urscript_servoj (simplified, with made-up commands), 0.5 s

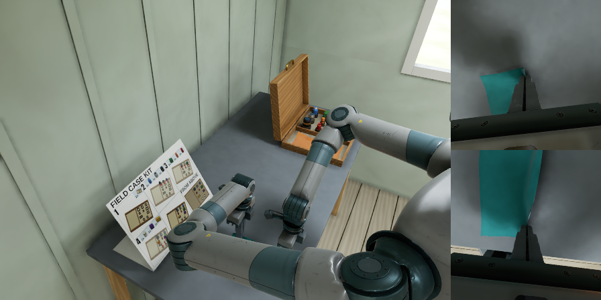R joints 84 7 -122 112 -110 63 -91, 420 22 22, 0 0 -100, 38 -92 0, 2. L joints 68 24 -92 90 69 -79 91, 598 95 22, 0 0 -100, 38 -92 0, 2. Torso joints 797. Base. Camera -13 621 1045, 64 -48 -61, -60 -80 0
right: servoj([1.4627, 0.1173, -2.1327, 1.9480, -1.9178, 1.0937, -1.5868])
right: rq_move(251)
left: servoj([1.1819, 0.4265, -1.6056, 1.5744, 1.2065, -1.3854, 1.5836])
left: rq_move(251)
set_torso([0.797])
set_base([0.000, 0.000, 0.0000])

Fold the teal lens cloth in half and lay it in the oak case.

right: servoj([1.4751, 0.1179, -2.1243, 1.9575, -1.9051, 1.1000, -1.5864])
right: rq_move(248)
left: servoj([1.1904, 0.4322, -1.6008, 1.5868, 1.2129, -1.3947, 1.5868])
left: rq_move(249)
set_base([0.000, 0.000, 0.0001])
